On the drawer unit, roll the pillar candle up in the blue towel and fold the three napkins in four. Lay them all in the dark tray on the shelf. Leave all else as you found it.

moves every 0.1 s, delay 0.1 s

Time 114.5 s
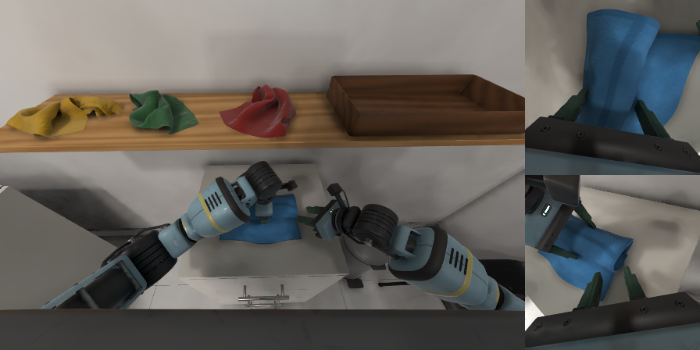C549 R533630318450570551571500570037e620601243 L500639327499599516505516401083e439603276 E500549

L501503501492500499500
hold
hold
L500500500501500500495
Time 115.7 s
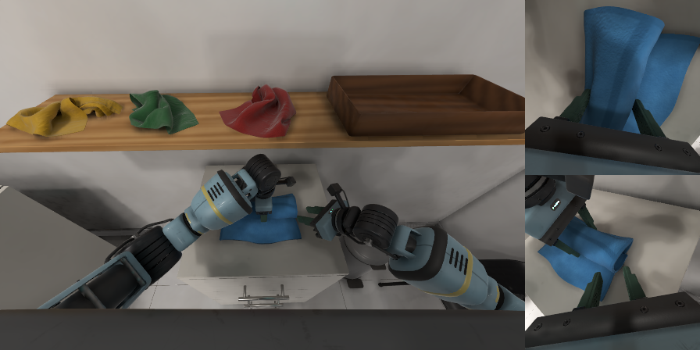C549 R533630318450570551571500570037e620601243 L500640328500600509505509401071e440602277 E500549

L501500500500500500495
L500500500500500500495
L500500500500500500495
L500500500500500500495
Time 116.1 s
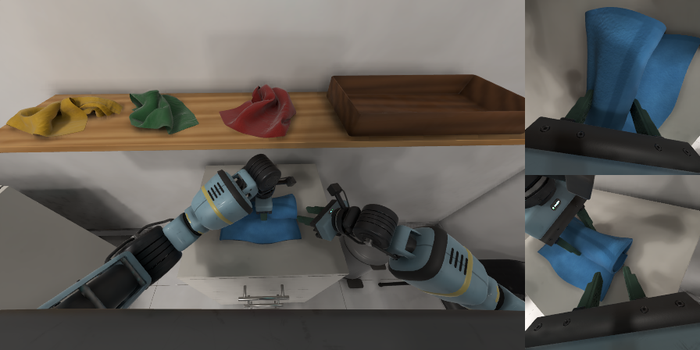C549 R533630318450570551571500570037e620601243 L500640328500600509505509401061e440602277 E500549

L500500499500500500495
L500500499499500500495
L500500500499500500495
L500500500500500500495
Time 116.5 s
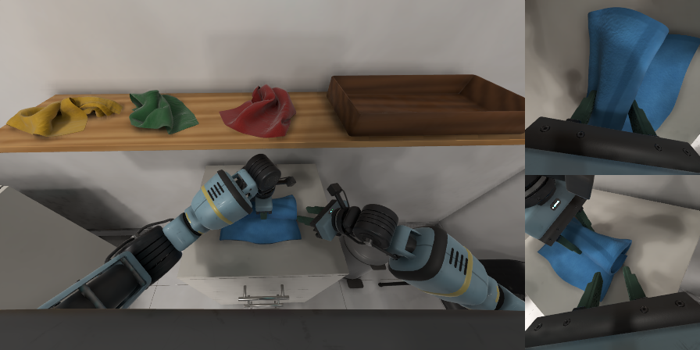C549 R533630318450570551571500570037e620601243 L500640328500600509505509400051e440602277 E500549

L500500500500500500495
L500500500500500500495
hold
L500501500500500500495
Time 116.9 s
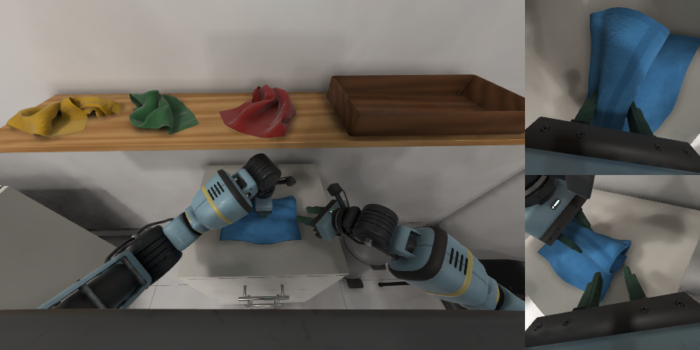C549 R533630318450570551571500570037e620601243 L500640328500600509505509400047e440601277 E500549

hold
L500500500500500500495
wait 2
L500499499506500500500
L500497498511500500500
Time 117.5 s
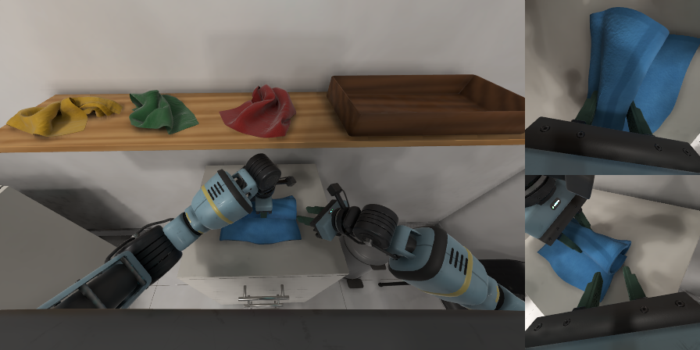C549 R533630318450570551571500570037e620601243 L500640328500600509505509401046e440601277 E500549

L500496498513500501500
L500495498513500501500
L500496498514500501500
L500497497515500500500
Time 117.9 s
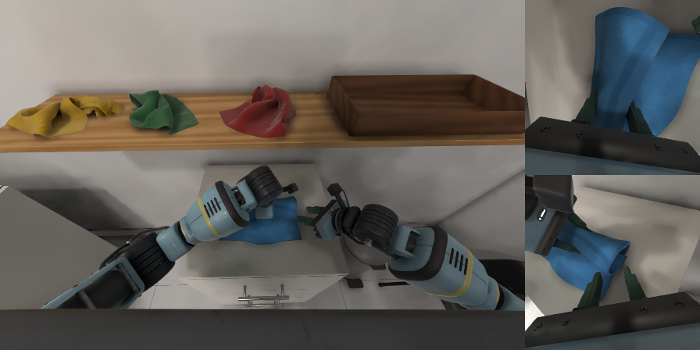C549 R533630318450570551571500570037e620601243 L500638327498596529504529404045e436604274 E500549

L500497496516500500500
L499496496516500501500
L500497496514500501500
L500498496512500500500
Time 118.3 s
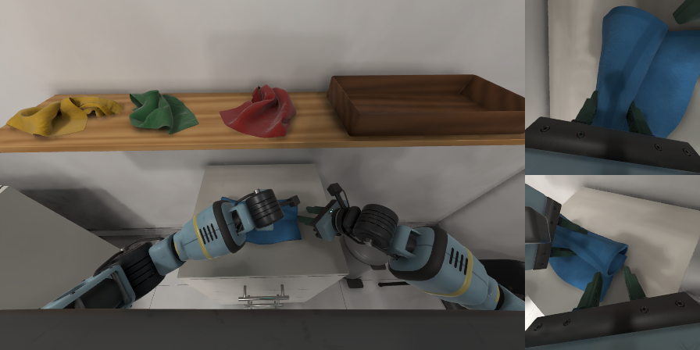C549 R533630318450570551571500570037e620601243 L500637325497586551504551414045e432607271 E500549

L501498497512500500500
L500499497512500501500
L500499497512500501500
L500498497512500500500
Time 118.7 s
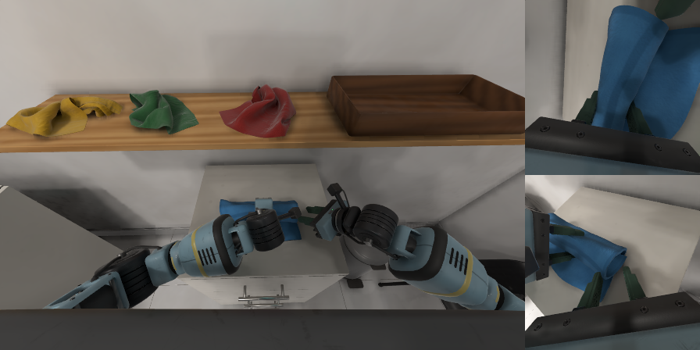C549 R533630318450570551571500570037e620601243 L500637324497574567503567426045e428610267 E500549

L500499496512500500500
L500500496512500501500e495502496
L500500497512500501500e496501497
L500500498512500501500
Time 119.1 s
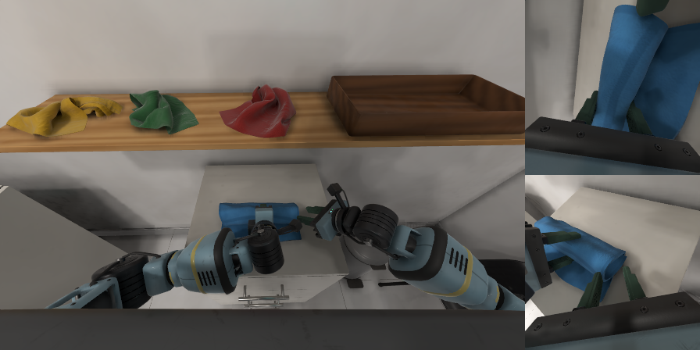C549 R533630318450570551571500570037e620601243 L500636322496560580503580440045e427611265 E500549

L500501497511500500500
L500500497510500500500
L500499498507500500500
hold
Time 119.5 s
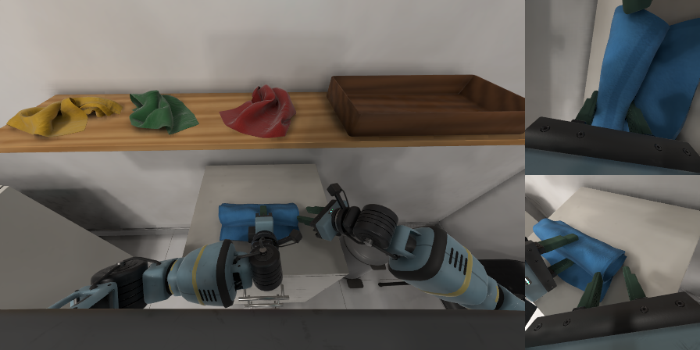C549 R533630318450570551571500570037e620601243 L500637321496549587503587451045e426612263 E500549

hold
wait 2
L500497501500500501516
L500494500500500501522
L500488488
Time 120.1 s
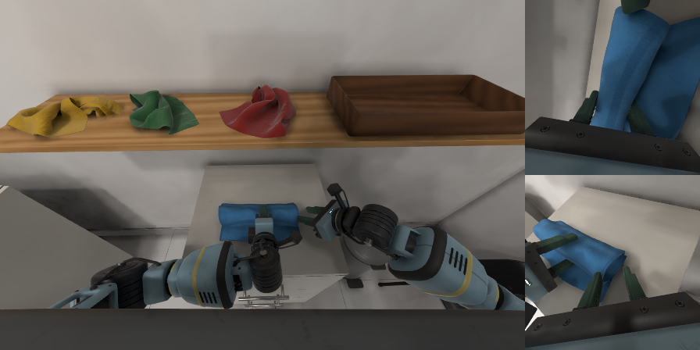C549 R533630318450570551571500570037e620601243 L500635322496548588502588452063e426612264 E500549

L500485475499500500506
L500488479495500499500
L500496490490500500505
L500501497488500500500e503498505
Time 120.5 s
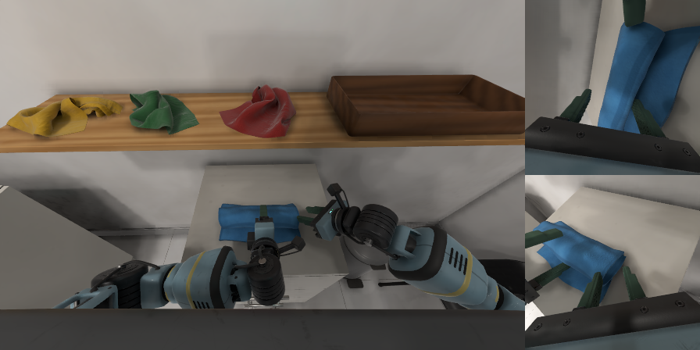C549 R533630318450570551571500570037e620601243 L500631315496551586503586449073e426613262 E500549

L500502498488500499505
L500501498488500499500
L500502497487500500500
L500503499487500500500
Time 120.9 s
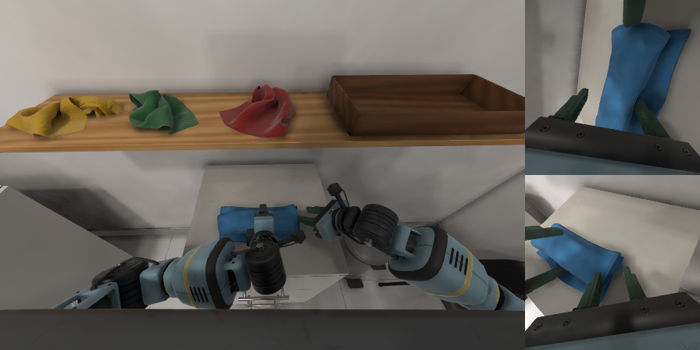C549 R533630318450570551571500570037e620601243 L500631313497567574503574433083e428613264 E500549

L500505502487500500500
L500505504487500500500
L500505503487500499500
L500505503487500499500
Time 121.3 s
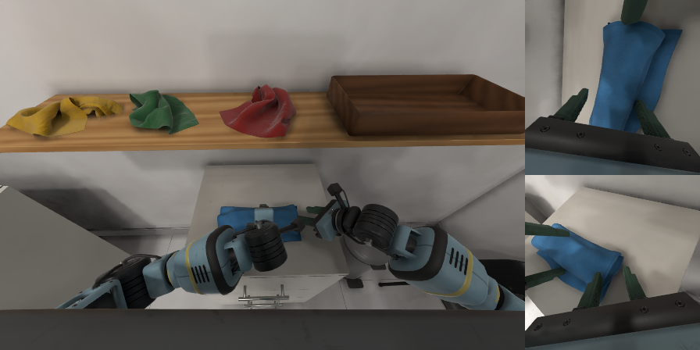C549 R533630318450570551571500570037e620601243 L500633314497581559503559419083e430612265 E500549

L500505503487500500500
L500505503487500500500
L500506502487500499500
L500506502487500499500
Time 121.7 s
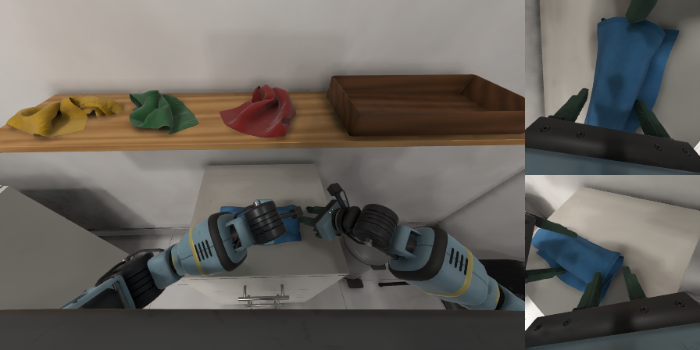C549 R533630318450570551571500570037e620601243 L500635315498590544504544410083e433611266 E500549

L500506502487500500500
L500505502487500500500
L500505502487500499500
L500505502487500499500
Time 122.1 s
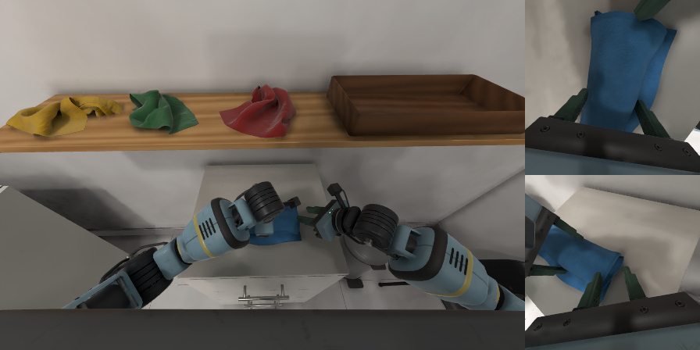C549 R533630318450570551571500570037e620601243 L500638316499597523504523403083e437609269 E500549

L500505502488500500500
L500503502492500500500
hold
hold
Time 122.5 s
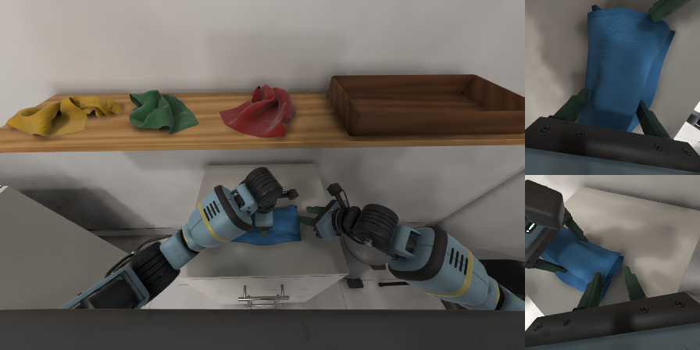C549 R533630318450570551571500570037e620601243 L500640316499600509505509401083e439608271 E500549

hold
L500500498
L500501498500500500495
L500501498
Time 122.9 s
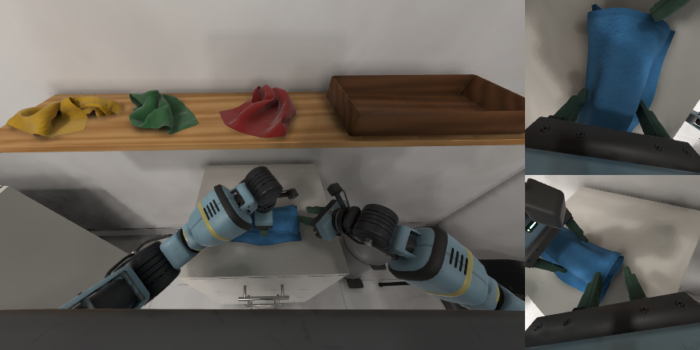C549 R533630318450570551571500570037e620601243 L500640316500600509505509400083e439608270 E500549

L500500499500500500495
hold
L500500501500500500495
hold
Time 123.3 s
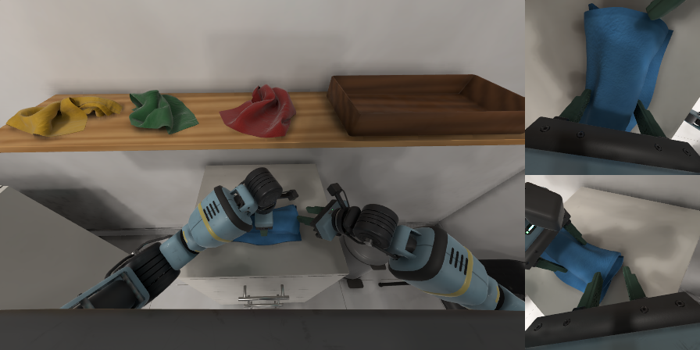C549 R533630318450570551571500570037e620601243 L500640316500600509505509400074e439608270 E500549

L500500500500500500495
hold
L500500500500500500495
hold
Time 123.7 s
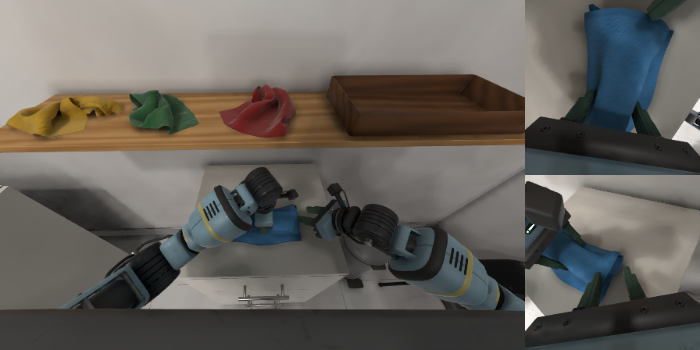C549 R533630318450570551571500570037e620601243 L500640316500600509505509400064e439608270 E500549

L500500500500500500495
hold
L500500500500500500495
hold
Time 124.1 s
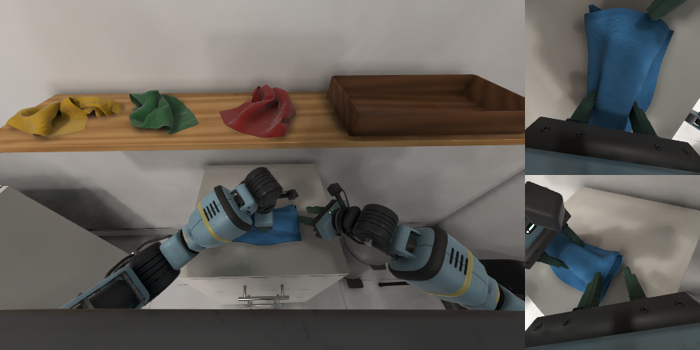C549 R533630318450570551571500570037e620601243 L500640316500600509505509400054e439608270 E500549

L500500500500500500495
hold
L500500500500500500495
hold
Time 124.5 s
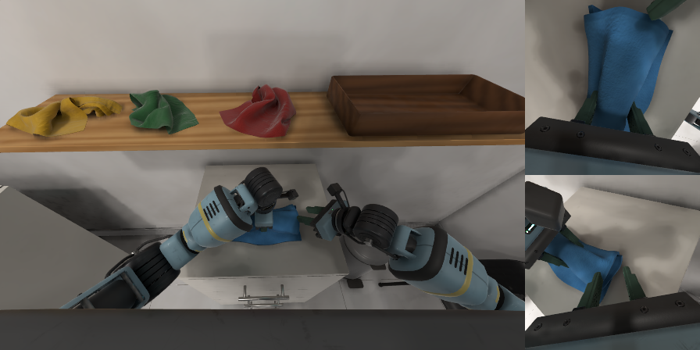C549 R533630318450570551571500570037e620601243 L500640316500600509504509400046e439608270 E500549

L500500500501500500495
hold
hold
hold
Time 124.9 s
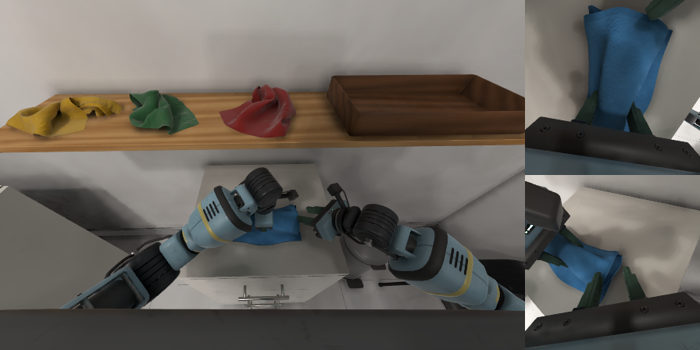C549 R533630318450570551571500570037e620601243 L500640316500600509504509401046e439608270 E500549

L500499502505500500500
L500496503510500500500
L500495503513500501500
L500495504513500501500
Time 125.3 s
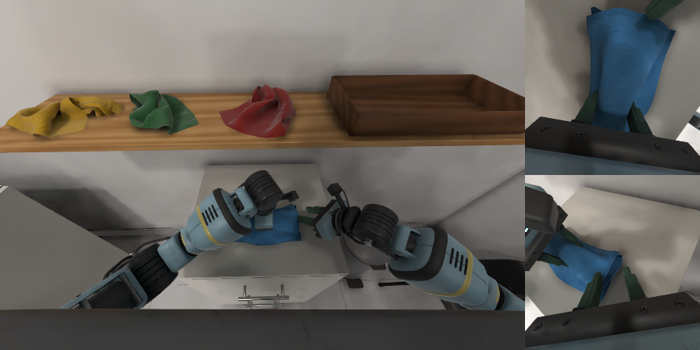C549 R533630318450570551571500570037e620601243 L500639316499598519504519402046e437609269 E500549

L500495504514500500500
L500496504515500500500
L500497503516500501500
L500497503516500501500
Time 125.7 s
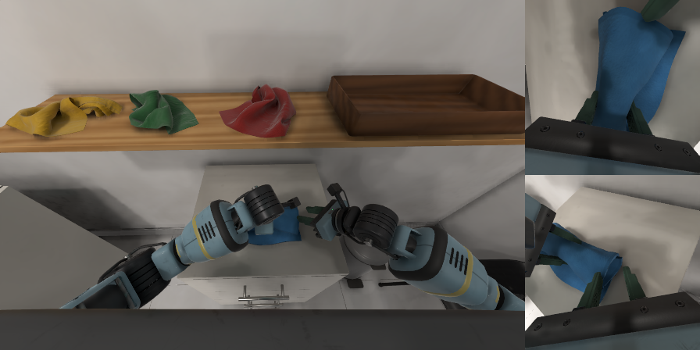C549 R533630318450570551571500570037e620601243 L500637318498593537504537407046e434610268 E500549

L500497503515500500500
L500498503513500500500
L500499502512500501500
L500499502512500501500
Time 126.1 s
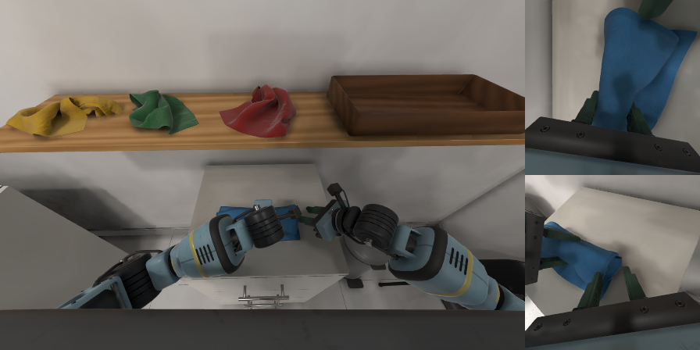C549 R533630318450570551571500570037e620601243 L500636319498581558504558419046e430612265 E500549

L500499502513500500500
L500498502513500500500
L500499502512500501500
L500499502511500501500e496499499
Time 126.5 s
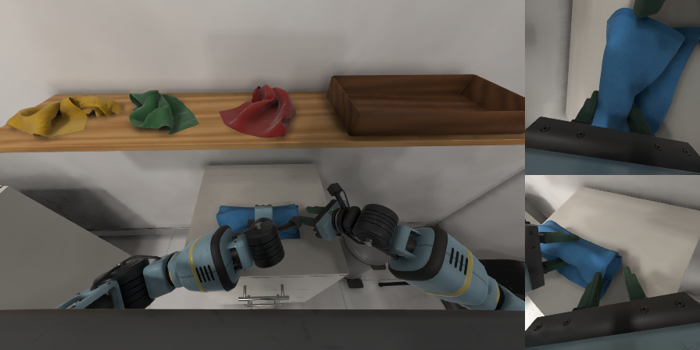C549 R533630318450570551571500570037e620601243 L500636320497570571503571430046e428613263 E500549

L500500502511500501500
L500500503512500500500
L500501502512500500500
L500500502511500500500
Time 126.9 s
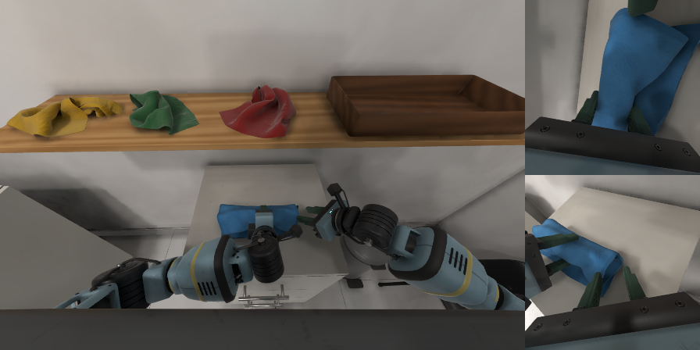C549 R533630318450570551571500570037e620601243 L500637321496557582503582443046e427613262 E500549

hold
L500500500502500500500
hold
hold
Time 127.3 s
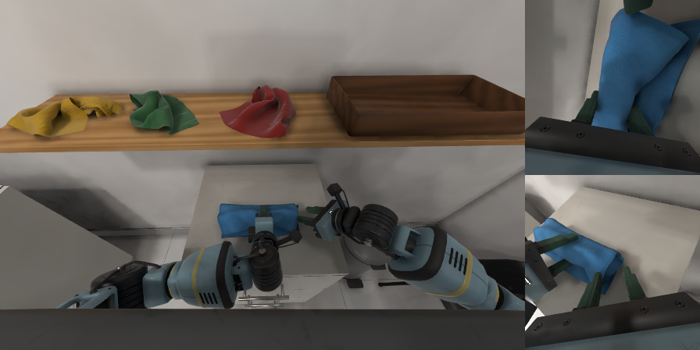C549 R533630318450570551571500570037e620601243 L500636322496549587503587452046e426614261 E500549

hold
L500497502500500501516
L499494501500500501522
L499488488
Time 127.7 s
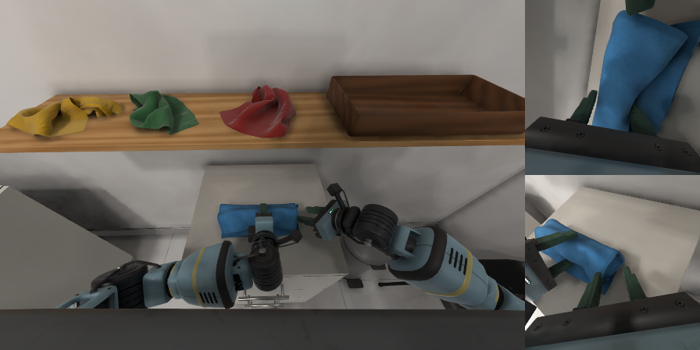C549 R533630318450570551571500570037e620601243 L500635322496548588502588452061e426614262 E500549

L499484475499500500507
L501487479495500499500e502501499
L501496490490500500507
L500501497488500500500
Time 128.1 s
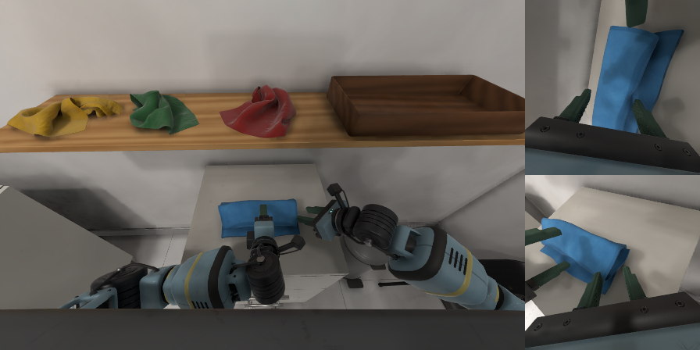C549 R533630318450570551571500570037e620601243 L500630315496553585502585447081e426614261 E500549

L500502496488500500507
L500501495488499500500
L500501496488499499500
L500503500487500499500
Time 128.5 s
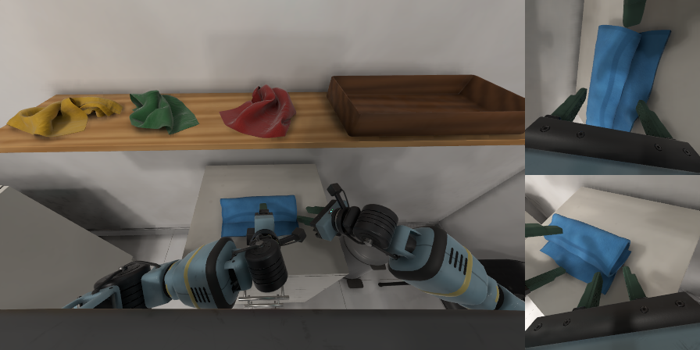C549 R533630318450570551571500570037e620601243 L500631313496567574503574433088e428614262 E500549

L500505502487500499500
L500505504487500500500
L500506504487500500500
L500505503487500499500
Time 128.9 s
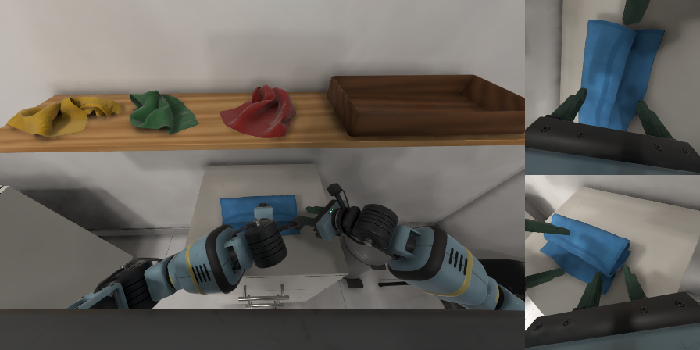C549 R533630318450570551571500570037e620601243 L500633314497582557504557418088e431613263 E500549

L500505503487500499500
L500505503487500500500
L500506503487500500500
L500506502487500499500
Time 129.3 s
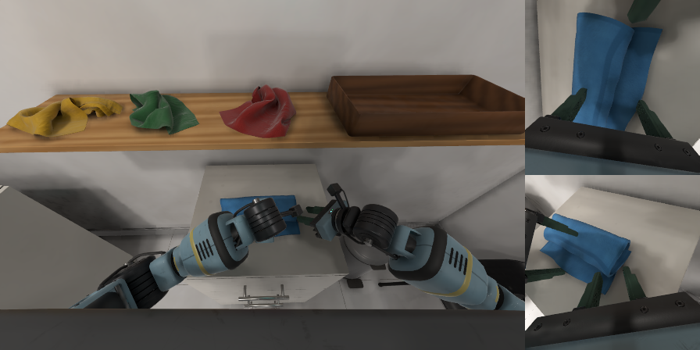C549 R533630318450570551571500570037e620601243 L500635315498591542504542409088e434612265 E500549

L500506502487500499500
L500506502487500500500
L499508502486500500500
L499511502485500500500
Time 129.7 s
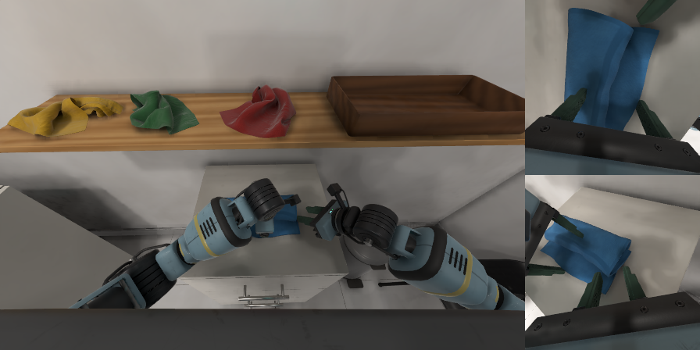C549 R533630319450570551571500570037e620601243 L500636317499597523505523403088e438610268 E500549

L499515502485500500500
L498516501489500500500
hold
L498518500494501501500
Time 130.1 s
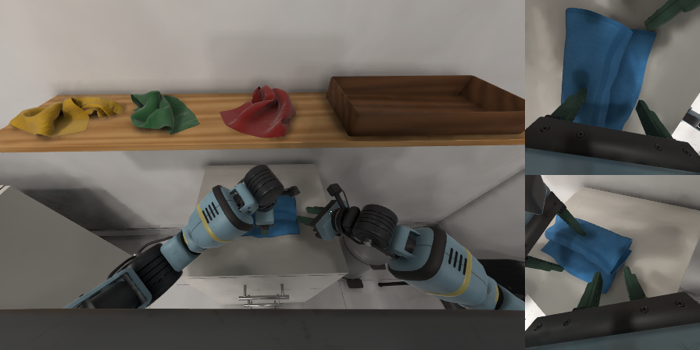C549 R533630319450570551571500570037e620601243 L500635317500599515505515401088e440609270 E500549

hold
L498518499
L498517499
L498509499496500501500
L498500500500500501500
L498497502505500500500
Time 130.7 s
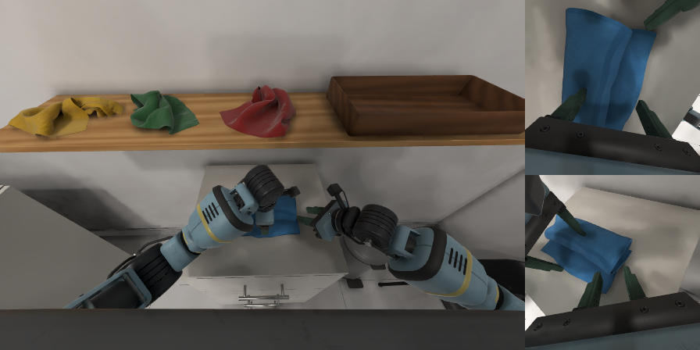C549 R533630319450570551571500570037e620601243 L500635317500599515505515401088e440609270 E500549

L499496503511500500500
L499494503514500501500
L500494503514500501500
L500496502509500500500
